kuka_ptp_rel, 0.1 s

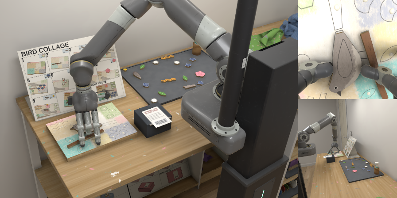R joints -12 58 42 98 -57 52 -99, 443 396 31, -11 5 -99, -92 37 12, 45, tips 0 -36 159, 30 100 173, 0 32 160, -30 100 174. Torso joints 849. Base. Camera -720 960 1136, 64 -48 -60, -58 -81 3

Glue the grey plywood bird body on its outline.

PTP_REL {A1 0.21, A2 -0.60, A3 0.21, A4 0.29, A5 0.31, A6 0.32, A7 0.21}
GRIP(47.1)
